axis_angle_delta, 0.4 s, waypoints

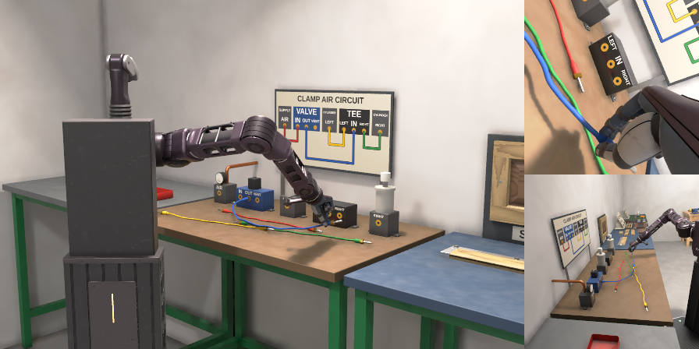R 152 -631 67, 7 -38 -92, 94 -30 19, 7, tips 12 26 105, 17 45 106, 8 47 105, -9 35 47, -18 35 43. Base. Camera -1821 -374 549, 99 -3 -16, -3 -100 0

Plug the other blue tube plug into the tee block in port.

position: 0.0 -0.2 -0.1; rotation: 0.99 -0.08 0.07 0.3; gripper: 0.0; thumb: 0.3 2.5 -1.0; index: 0.0 -1.2 -0.6; middle: -0.4 -1.2 -0.6; ring: 0.0 0.0 0.0; little: 0.0 0.0 0.0
base: 0.8 -4.2 -0.2
